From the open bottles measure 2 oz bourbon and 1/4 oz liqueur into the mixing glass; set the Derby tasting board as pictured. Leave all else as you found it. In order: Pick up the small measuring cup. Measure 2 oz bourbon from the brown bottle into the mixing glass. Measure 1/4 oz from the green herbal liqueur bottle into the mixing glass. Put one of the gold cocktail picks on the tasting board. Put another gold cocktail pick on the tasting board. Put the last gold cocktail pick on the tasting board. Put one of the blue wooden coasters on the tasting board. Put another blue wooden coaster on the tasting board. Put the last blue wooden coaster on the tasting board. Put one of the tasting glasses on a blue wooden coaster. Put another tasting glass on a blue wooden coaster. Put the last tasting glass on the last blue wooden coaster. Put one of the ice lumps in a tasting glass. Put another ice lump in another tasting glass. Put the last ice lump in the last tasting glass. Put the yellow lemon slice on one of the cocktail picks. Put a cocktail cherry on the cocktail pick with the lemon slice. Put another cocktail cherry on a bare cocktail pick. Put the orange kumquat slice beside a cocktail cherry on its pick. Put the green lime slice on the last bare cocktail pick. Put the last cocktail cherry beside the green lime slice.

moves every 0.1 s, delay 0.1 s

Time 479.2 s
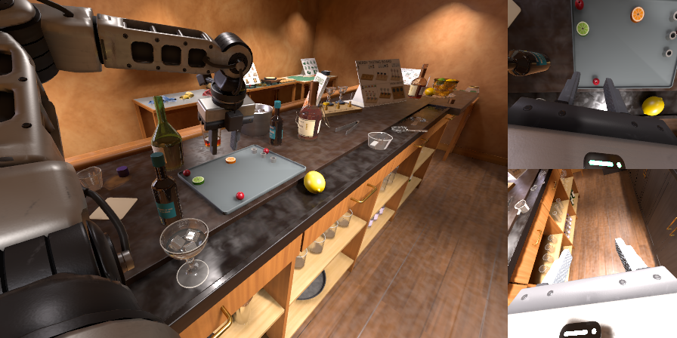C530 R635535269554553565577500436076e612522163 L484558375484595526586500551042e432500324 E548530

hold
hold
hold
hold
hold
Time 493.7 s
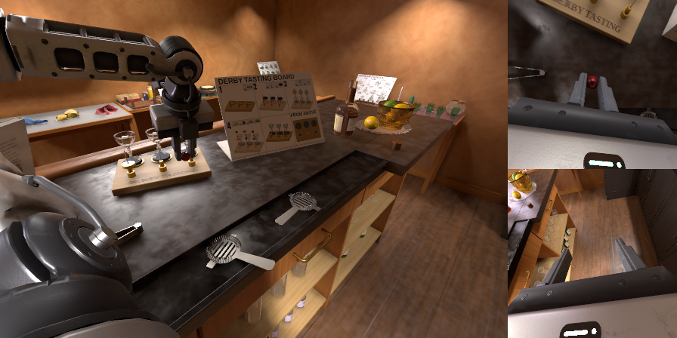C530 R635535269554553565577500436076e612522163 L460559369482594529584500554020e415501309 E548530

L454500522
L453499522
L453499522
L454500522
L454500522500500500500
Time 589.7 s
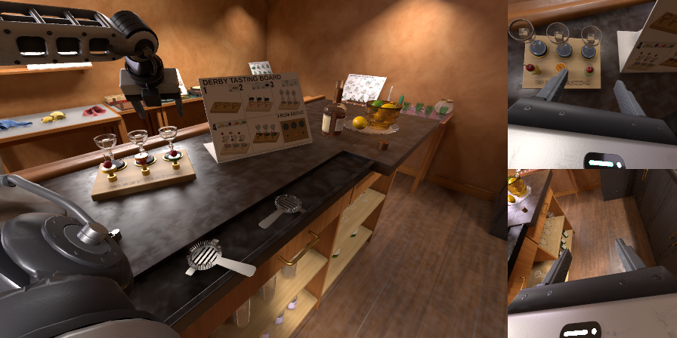C530 R635535269554553565577500436076e612522163 L443542394485579560597500524080e411500302 E548530

hold
hold
hold
hold
hold
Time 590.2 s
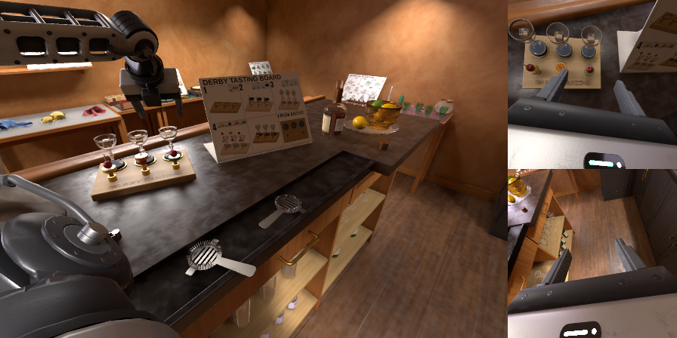C530 R635535269554553565577500436076e612522163 L443542394485579560597500524080e411500302 E548530

done
